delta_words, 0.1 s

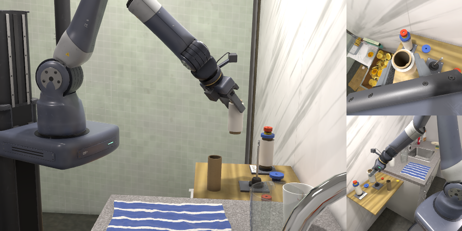R 194 245 1261, 59 71 38, 54 0 -84, 44. Base. Camera 476, 0 21 98, 100 -1 0

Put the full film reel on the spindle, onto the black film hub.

R right 28 up 14 near 41 cw 1 close 15 B500500500
